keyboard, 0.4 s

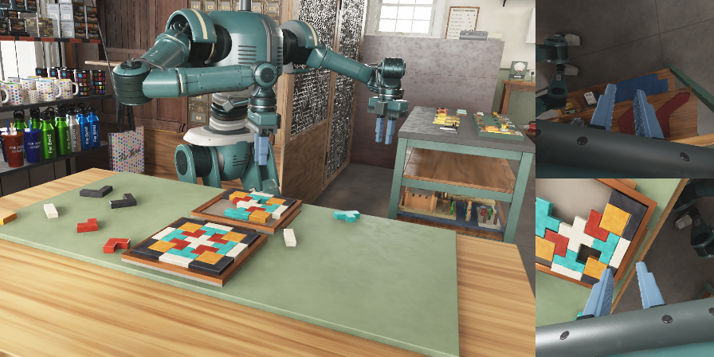R -3 279 1096, 2 100 0, -28 0 96, 30. L 367 259 1331, 1 100 0, 65 0 -76, 24. Base. Camera 403, 2 29 96, 100 -5 0

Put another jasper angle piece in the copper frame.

R> a92 f16 s58 e22
